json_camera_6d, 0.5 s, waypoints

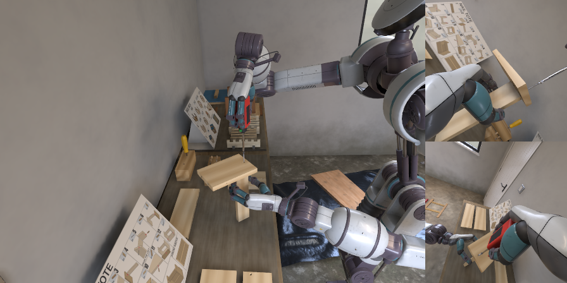R 106 -74 942, 11 86 50, -51 48 -72, 35, tips 21 29 153, 29 85 155, 5 86 154. L 114 157 1064, -47 -47 75, 88 -27 38, 48, tips 22 -23 153, 30 -92 154, 7 -92 155. Base. Camera 1704, -9 -87 -49
{"right": {"position": [0.106, -0.074, 0.942], "rotation": [0.853, 0.177, -0.492, -0.512, 0.475, -0.716], "gripper": 0.035, "thumb": [0.021, 0.029, 0.153], "index": [0.029, 0.085, 0.155], "middle": [0.005, 0.086, 0.154]}, "left": {"position": [0.114, 0.157, 1.064], "rotation": [-0.026, -0.839, -0.543, 0.884, -0.273, 0.380], "gripper": 0.048, "thumb": [0.022, -0.023, 0.153], "index": [0.030, -0.092, 0.154], "middle": [0.007, -0.092, 0.155]}, "base": [0.000, 0.000, 0.000]}

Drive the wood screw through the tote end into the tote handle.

{"right": {"position": [0.105, -0.072, 0.943], "rotation": [0.853, 0.177, -0.492, -0.511, 0.476, -0.715], "gripper": 0.021, "thumb": [0.024, 0.067, 0.140], "index": [0.029, 0.058, 0.146], "middle": [0.007, 0.071, 0.149]}, "left": {"position": [0.114, 0.161, 1.066], "rotation": [-0.027, -0.842, -0.539, 0.884, -0.272, 0.380], "gripper": 0.033, "thumb": [0.021, -0.064, 0.141], "index": [0.030, -0.064, 0.147], "middle": [0.007, -0.078, 0.151]}, "base": [0.000, 0.000, 0.000]}
